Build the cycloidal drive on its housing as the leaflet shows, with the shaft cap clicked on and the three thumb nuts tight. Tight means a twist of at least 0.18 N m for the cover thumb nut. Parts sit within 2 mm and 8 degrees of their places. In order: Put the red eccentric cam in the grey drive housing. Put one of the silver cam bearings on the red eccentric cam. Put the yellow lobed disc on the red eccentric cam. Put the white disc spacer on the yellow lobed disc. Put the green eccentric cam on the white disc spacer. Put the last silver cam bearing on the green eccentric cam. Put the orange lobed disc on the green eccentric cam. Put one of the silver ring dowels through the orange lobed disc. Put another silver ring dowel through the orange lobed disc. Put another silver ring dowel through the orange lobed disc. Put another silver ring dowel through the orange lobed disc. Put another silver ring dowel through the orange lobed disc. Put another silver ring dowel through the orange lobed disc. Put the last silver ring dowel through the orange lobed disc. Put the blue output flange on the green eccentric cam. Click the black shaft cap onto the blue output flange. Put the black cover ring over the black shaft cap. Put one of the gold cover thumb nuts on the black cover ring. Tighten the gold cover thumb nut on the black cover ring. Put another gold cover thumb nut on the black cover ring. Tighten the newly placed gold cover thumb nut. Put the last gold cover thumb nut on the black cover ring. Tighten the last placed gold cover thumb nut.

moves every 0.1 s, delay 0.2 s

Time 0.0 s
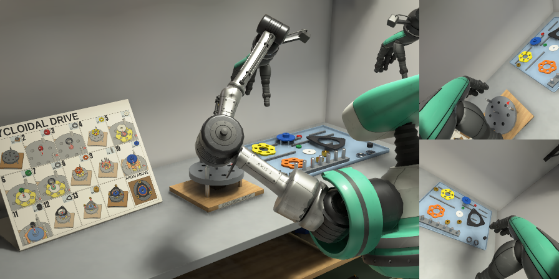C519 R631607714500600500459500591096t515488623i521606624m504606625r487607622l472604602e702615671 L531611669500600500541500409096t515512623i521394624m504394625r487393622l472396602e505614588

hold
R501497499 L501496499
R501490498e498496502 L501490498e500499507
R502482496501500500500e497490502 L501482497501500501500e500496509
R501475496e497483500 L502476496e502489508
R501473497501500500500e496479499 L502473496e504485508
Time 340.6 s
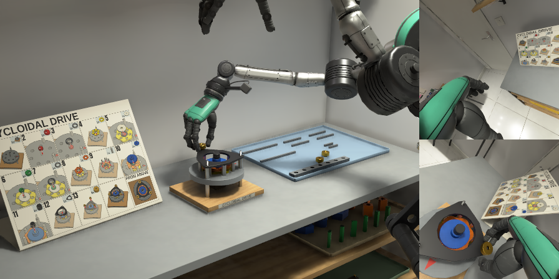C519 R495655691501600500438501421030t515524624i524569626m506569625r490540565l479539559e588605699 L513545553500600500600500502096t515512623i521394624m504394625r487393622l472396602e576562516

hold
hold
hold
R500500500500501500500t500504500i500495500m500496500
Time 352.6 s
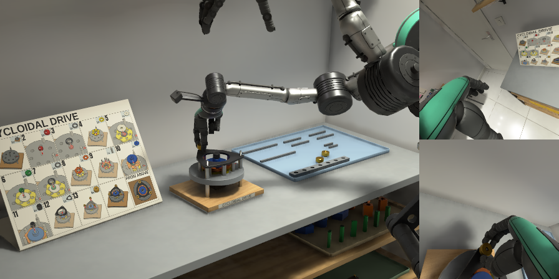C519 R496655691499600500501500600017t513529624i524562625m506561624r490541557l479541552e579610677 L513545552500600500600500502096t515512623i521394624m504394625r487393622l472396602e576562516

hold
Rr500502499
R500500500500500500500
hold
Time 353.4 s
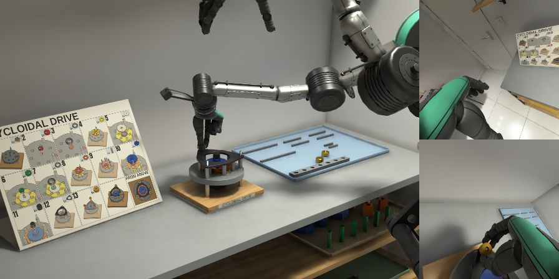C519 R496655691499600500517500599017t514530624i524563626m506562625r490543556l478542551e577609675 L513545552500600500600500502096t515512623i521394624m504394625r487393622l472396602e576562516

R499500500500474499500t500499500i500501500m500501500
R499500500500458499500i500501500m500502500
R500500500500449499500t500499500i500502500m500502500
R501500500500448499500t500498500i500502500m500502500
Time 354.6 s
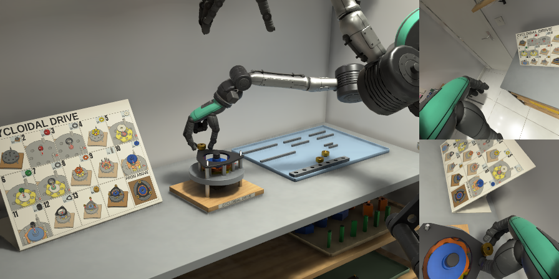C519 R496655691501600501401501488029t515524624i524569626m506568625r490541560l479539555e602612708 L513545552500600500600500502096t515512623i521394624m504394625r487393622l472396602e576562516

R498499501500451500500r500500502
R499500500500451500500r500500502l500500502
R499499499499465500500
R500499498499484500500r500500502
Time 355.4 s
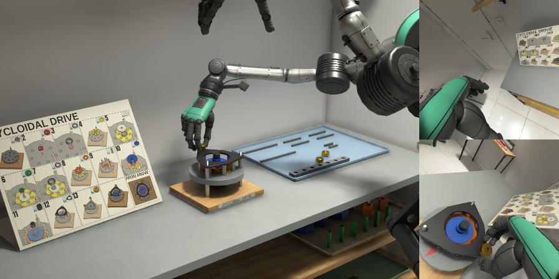C519 R495655691500600500445500417029t515524624i524569626m506569625r490540566l478539559e587604699 L513545552500600500600500502096t515512623i521394624m504394625r487393622l472396602e576562516

R500500500500502500500t500504500i500495500m500497500
R500499500500503500500t500505500i500494500m500496500
Rt500505500i500494500m500496500
R500499501500501501500t500505500i500493500m500496500
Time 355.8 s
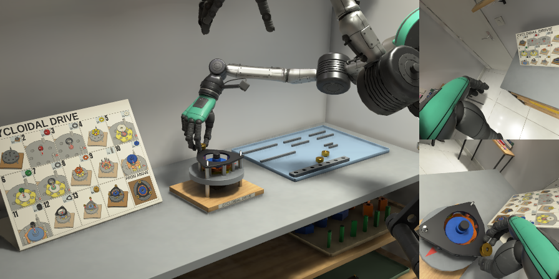C519 R495655691501600500443500418024t515527624i524566626m506566625r490540566l478539559e588604699 L513545552500600500600500502096t515512623i521394624m504394625r487393622l472396602e576562516

R500500500500504500500t500499500i500498499m500496500
R500500500500509500500t500499500m500495500
R501500501500525500500t500503499i499496499m500500499
R501499501500541500500t501511498i499493499m500499499r500500499
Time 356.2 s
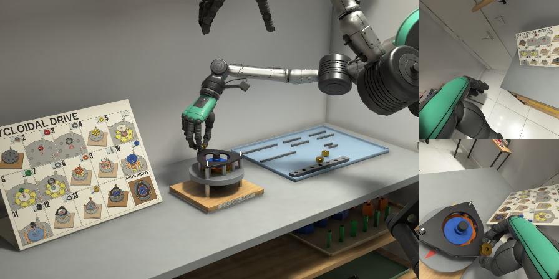C519 R495655691500600500437500422021t515527625i524563626m506563625r490540566l478539559e590606701 L513545552500600500600500502096t515512623i521394624m504394625r487393622l472396602e576562516

R502499500499548500500t502516496i498490498m500496498r500500497l500500497
R502499500499549501500t503519494i498488496m499492497l501500497
R501500499499550501500r500500497
R501500499499551500500i498487496r500500497l501501498
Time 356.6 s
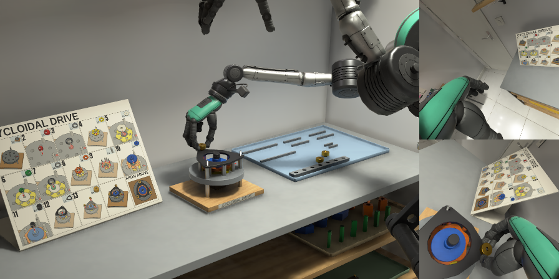C519 R495655691501600500403501476018t514531624i525563626m506563625r490540564l479539557e602611708 L513545553500600500600500502096t515512623i521394624m504394625r487393622l472396602e576562516

R501499499500551500500t503516495l501501498
R501500499500551500500r500500497l500500498
R500500499500552500500r500500497l500500498
R500500499500552499500
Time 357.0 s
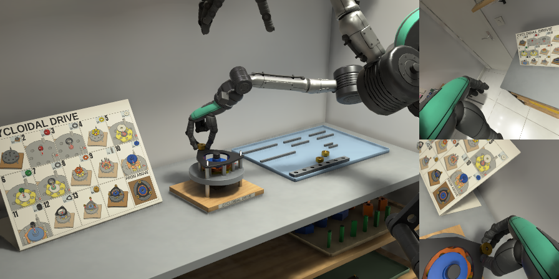C519 R496655691499600499412500548016t514531624i526563626m506562625r490540561l479540555e600615703 L513545552500600500600500502096t515512623i521394624m504394625r487393622l472396602e576562516

R500500499500552499500t504517495r500501498l500501498e466497462
R500500499500551499500
R500500499500551499500
R500500499499549498500t506518495r499501499l500501499
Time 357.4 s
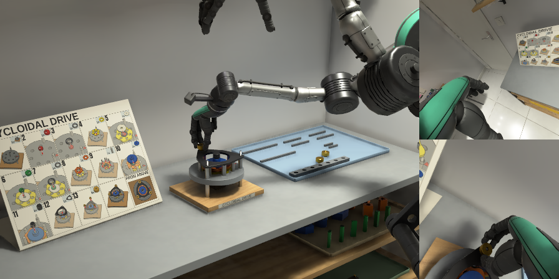C519 R495655691499600500469500595016t512530624i526561626m505562624r491540558l479541552e587615688 L513545552500600500600500502096t515512623i521394624m504394625r487393622l472396602e576562516

R501500499500533498500
R501500499500514499500t510518495r499501499l500501499
hold
Rt512518494i496489496r500501499
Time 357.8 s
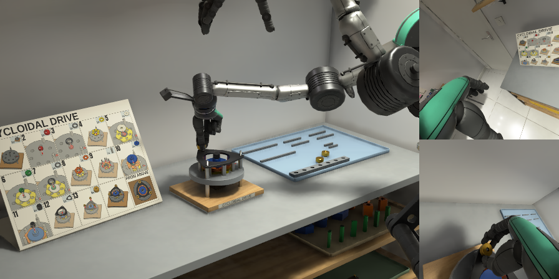C519 R495655691499600500516500599016t510531624i526561626m506562625r490541557l478542552e577608675 L513545552500600500600500502096t515512623i521394624m504394625r487393622l472396602e576562516

R501500499500500499500
hold
R501500500500499500500t507511498i498493498m500496499
R501500500500497500500t501502500i500498500m500499500
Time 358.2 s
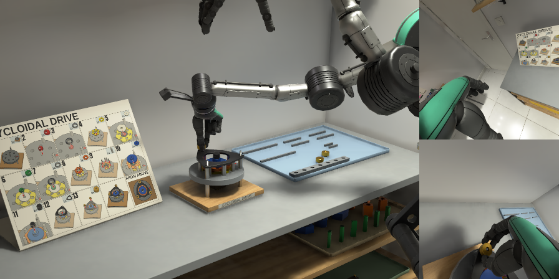C519 R495655691500600500516500599016t511531624i525562626m506562625r490542556l478542551e577608675 L513545552500600500600500502096t515512623i521394624m504394625r487393622l472396602e576562516

R501500500500495500500t499499500i501500500m500501500
R500500499500493500500t499499500i501501500m500502500
R500500500500487500500t499498500m500502500
R500500500500472500500t500497500i500502500m500503500
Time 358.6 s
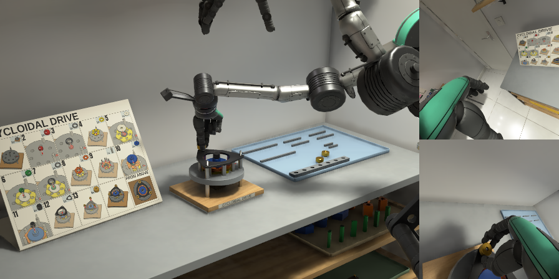C519 R496655691500600500509500600019t510529624i526564626m506563625r490542556l478542551e578610677 L513545553500600500600500502096t515512623i521394624m504394625r487393622l472396602e576562516

R500500500500459500500t501495500i499507499m500506500r500499502l500499502
R501499501501454500500t503497500i498506499m500506500r500499504e531512541
R501498501501454500500t504498500i498503499m501504500l501498505
R500499500500454500500m501500500r500499506l500499503
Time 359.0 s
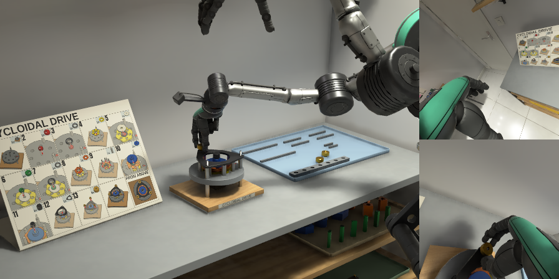C519 R495655691500600500458500591029t511525624i525569626m506569625r490541558l478541553e589616689 L513545552500600500600500502096t515512623i521394624m504394625r487393622l472396602e576562516

R500499500500460500500t502500500l501498504
R500499501499478501500r500499504l501498503
R500499500499493501500r500500502l501499503
R499499500r500500502
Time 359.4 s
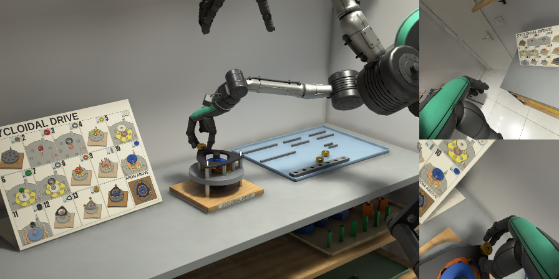C519 R496655691500600500418500557029t514525624i524569625m507569625r490540564l479539557e598616701 L513545553500600500600500502096t515512623i521394624m504394625r487393622l472396602e576562516

hold
R500499501500501500500t501504500i500496500m500496500l500500501
R500500501500502500500t501505500
Ri500495500m500496500
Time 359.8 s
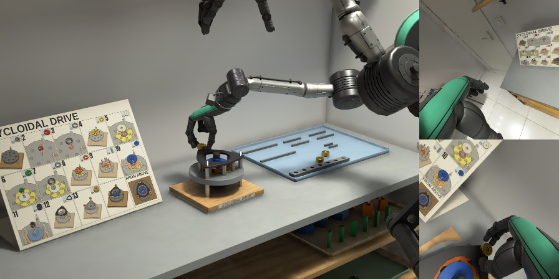C519 R495655691500600500418500557028t515525624i524568625m507568625r490540566l479539559e598616701 L513545552500600500600500502096t515512623i521394624m504394625r487393622l472396602e576562516

R500500500500501500500t500504500i500495500m500496500
Rt500499500i500495500m500496500
Rt500500499i500499500m499500500
Rt501510497i499496498m500497498r500500499l500500499
R500500499500501500500t502522493i498491496m499492496r500500497l500500498
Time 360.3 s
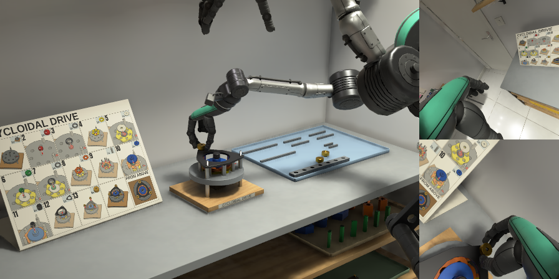C519 R495655691500600500419500558021t515527624i524563626m506564625r490540566l479539559e598616700 L513545552500600500600500502096t515512623i521394624m504394625r487393622l472396602e576562516

R500499500500505500500t503527491i498488496m500489495l501500497
R500499500500512500500t502524492r500500497l501501497
R500499500500517500500r500500497
R500499500500518500500t504523491i498488496r500500497l501501498
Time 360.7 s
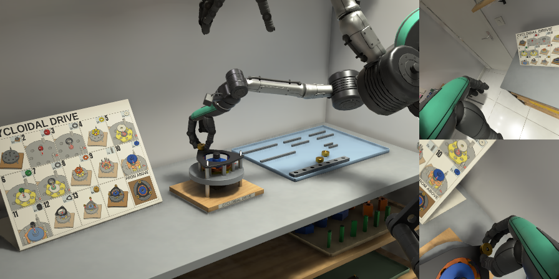C519 R495655691500600500424500565017t514531624i524563625m506563624r490540563l479539557e597617699 L513545552500600500600500502096t515512623i521394624m504394625r487393622l472396602e576562516

R501499500500518500500t506525491i498488496m499488496r500500497l500500498
R501499500500519500500t507527490i498488496m499487495r500500497l500500498
R501499501500520500500m499486494l500500498
R501499501500519500500t510527490r500501498l500501498e487495487
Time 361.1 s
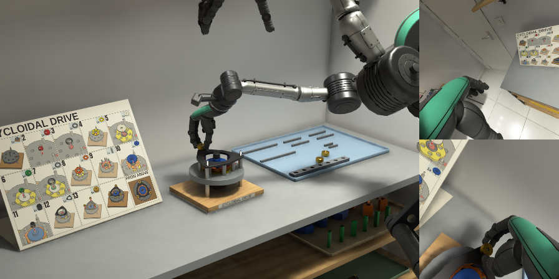C519 R495655691500600500444500583016t511531623i524562625m507564625r490540560l479540554e592617693 L513545552500600500600500502096t515512623i521394624m504394625r487393622l472396602e576562516

R501500501500517500500r500501498l500501498
R501500501500513500500
R502499501500509499500t513527489r500501499l500501499
R502499500500507499500
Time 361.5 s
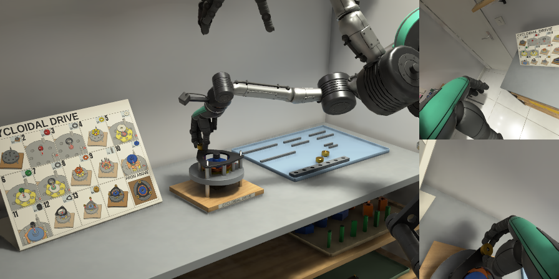C519 R495655691499600500465500594016t510532623i525561625m507564625r490541557l479541552e588615688 L513545552500600500600500502096t515512623i521394624m504394625r487393622l472396602e576562516

R502500501500507500500
R502500501500507500500t513527489i497488495m498485493r499501499
R502500501500507500500
R501499500500499500500t514527489r499501499
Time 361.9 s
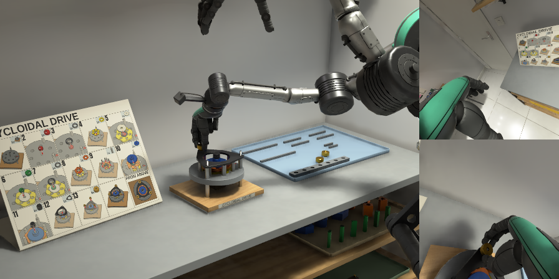C519 R495655691500600500474500597016t510532623i525561625m507564625r490542557l478541551e586615685 L513545552500600500600500502096t515512623i521394624m504394625r487393622l472396602e576562516

hold
hold
Rt514527489i496486495m500487494r500501500
hold
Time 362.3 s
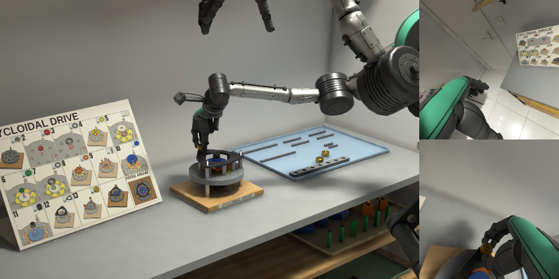C519 R495655691500600500473500596015t512532623i525562625m505563624r490543556l478542551e586615686 L513545552500600500600500502096t515512623i521394624m504394625r487393622l472396602e576562516

Rt510519493i497490496m500491496
Rt503506499i499497499m500497499r500499500
Rt500499500i500501500m500501500
Rt500499500i500502500m500501500
Rt501499500i500502500m500502500
Rt501498500i500502500m500502500
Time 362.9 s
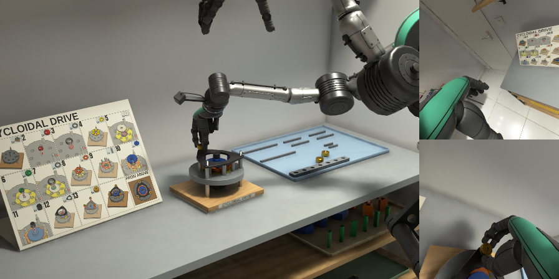C519 R495655691500600500473500596020t511529624i526564625m505564625r490542556l478542551e586615686 L513545552500600500600500502096t515512623i521394624m504394625r487393622l472396602e576562516

Rt502495500i500505500m500505500r500500502l500499501
Rt503494500i499505500m501504500r500500504
Rt503496500i498503500r500499503l501498505
Rr500499506l501499504
Rt501500500
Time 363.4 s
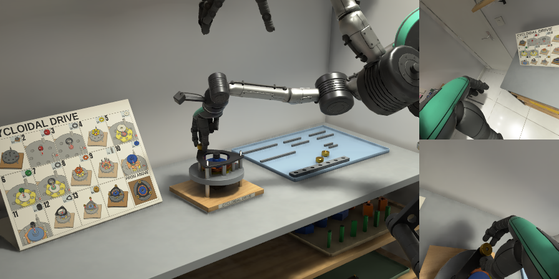C519 R495655691500600500473500596030t514524624i525569625m506569625r490541559l478540553e586615686 L513545552500600500600500502096t515512623i521394624m504394625r487393622l472396602e576562516

Rr500499504l500500502
Rr500500502l500500502
Rr500500502
Rr500500502l500500502
Rm500500501
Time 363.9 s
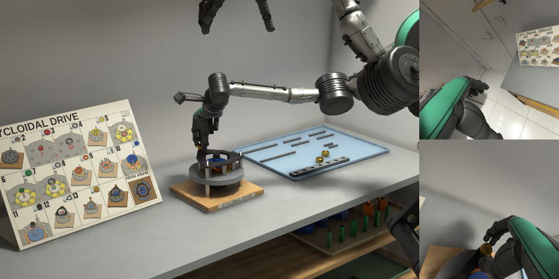C519 R495655691500600500473500596030t515524624i524569625m506569625r490540565l478540558e586615686 L513545552500600500600500502096t515512623i521394624m504394625r487393622l472396602e576562516

Re501507492
Rl501500501e502512484
R500500500e502514480
Re502512478
Re502512477
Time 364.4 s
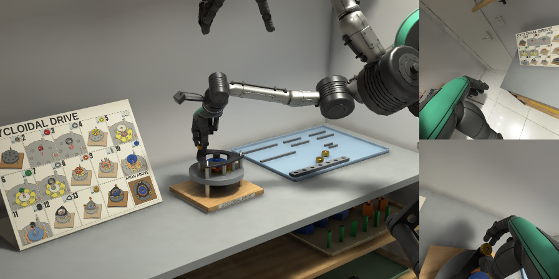C519 R495655691500600500473500596030t515524624i524569625m506569626r490540566l479539559e586619680 L513545552500600500600500502096t515512623i521394624m504394625r487393622l472396602e576562516

Re502509477
R501501501e501507482
Re501503491
hold
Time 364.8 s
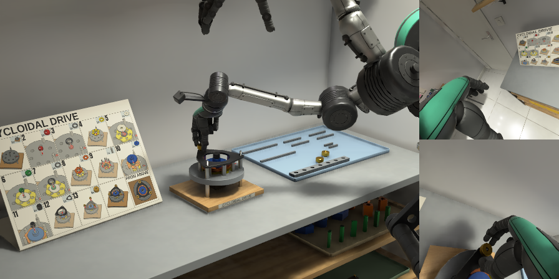C519 R495655690500600500473500596030t515524624i524569625m506569626r490540566l479539559e587623671 L513545552500600500600500502096t515512623i521394624m504394625r487393622l472396602e576562516

hold
R503493501t500499501i500502501m500502500
R508487503500499500500
R519487508500496500500i500501500
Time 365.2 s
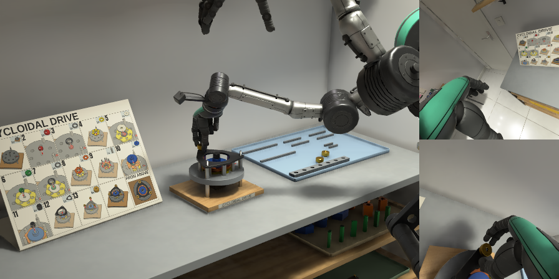C519 R496655691500600500473500596030t515524624i524569625m506569626r490540566l479539559e587623671 L513545552500600500600500502096t515512623i521394624m504394625r487393622l472396602e576562516

R530491514500492500500
R537495518501487500500
R540498519501483500500
R541499519500481499500
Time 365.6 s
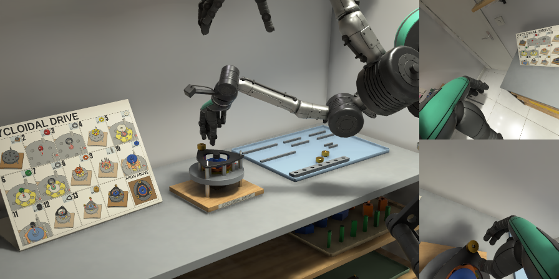C519 R505650695499600500465500594033t515523625i524570625m506571626r490540566l479539559e597630678 L513545552500600500600500502096t515512623i521394624m504394625r487393622l472396602e576562516

R542500519500480499500
R542501519500481499500
R541503519500481500500
R541504519500481500500
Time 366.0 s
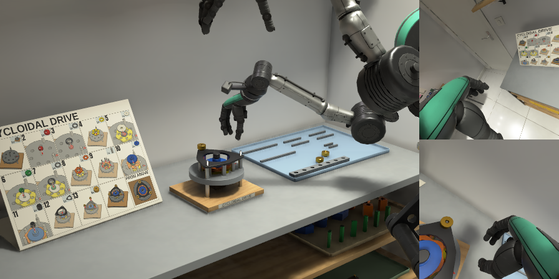C519 R522650703499600500440499580033t515523625i524570625m506571626r490540566l479539559e618637688 L513545552500600500600500502096t515512623i521394624m504394625r487393622l472396602e576562516

R541506519500481499500
R540508519500481499500
R540510519500481500500
R540513519500481500500
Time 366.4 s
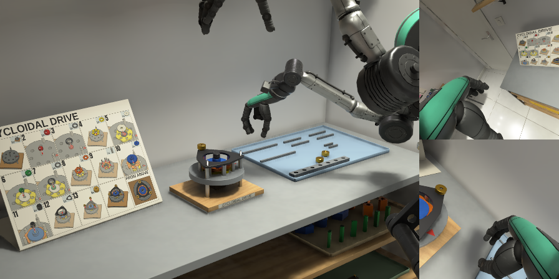C519 R540652711500600500420500560033t515523625i524570625m506571626r490540566l479539559e641637694 L513545552500600500600500502096t515512623i521394624m504394625r487393622l472396602e576562516

R539515518500481499500
R538517518500481499500
R538518518500481500500
R538519518500481500500
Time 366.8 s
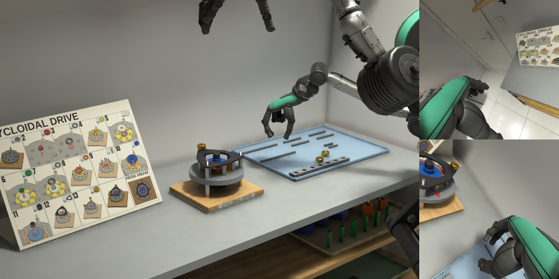C519 R557658719500600500406500535033t515523625i524570625m506571626r490540566l479539559e661633695 L513545552500600500600500502096t515512623i521394624m504394625r487393622l472396602e576562516

R537519518500481500500
R536520518500481499500
R535520517501481499500
R532519516501483500500
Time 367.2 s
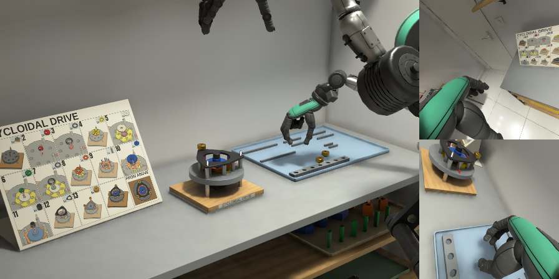C519 R573666727499600500400499508033t515523625i524570625m506571626r490540566l479539559e674627694 L513545552500600500600500502096t515512623i521394624m504394625r487393622l472396602e576562516

R529518514500485500500
R521516510500490500500
R513514506
R506509503500499499500
